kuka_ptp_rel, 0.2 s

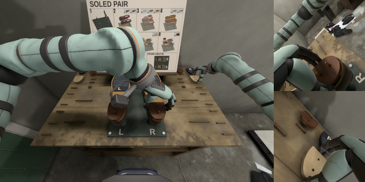R joints 63 65 -31 77 82 -76 42, 686 -384 16, 0 1 -100, 100 1 0, 55, tips 13 5 105, 18 73 105, 3 73 105. L joints 110 46 -63 117 120 -72 29, 387 -65 159, -1 1 -100, 0 100 1, 53, tips 13 -8 105, 18 -73 105, 3 -74 105. Torso joints 122. Base. Head 0 33. Camera 237 -1 419, 64 0 -77, 0 -100 0

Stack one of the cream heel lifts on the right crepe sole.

R: GRIP(40.4)
L: GRIP(58.9)
L: SET_thumb({thumb_x 0.1, thumb_y 4.2, thumb_z 0.0})
L: SET_index({index_x 0.1, index_y -4.5, index_z 0.0})
L: SET_middle({middle_x -0.1, middle_y -4.8, middle_z 0.1})
